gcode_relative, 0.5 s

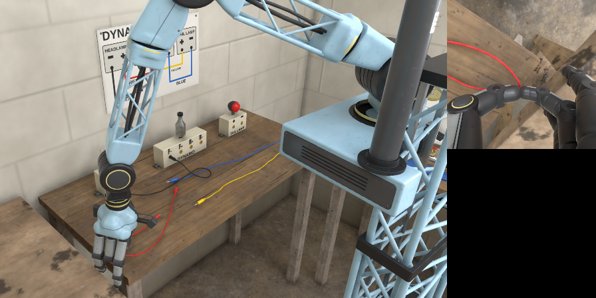R 411 552 896, 7 4 -100, -61 79 -1, 0, tips 0 -13 159, 30 75 183, 0 5 162, -30 41 186. Base. Camera -372 864 1692, 66 -56 -50, -63 -77 3

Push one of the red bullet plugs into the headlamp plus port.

G91 G1 X-11.5 Y14.7 Z-1.1 A0.1 B-0.1 C0.7 S0.3
M100 (thumb) 0.0 6.8 -4.7
M100 (middle) 0.0 -6.2 -7.2
M100 (base) 0.2 0.0 0.0
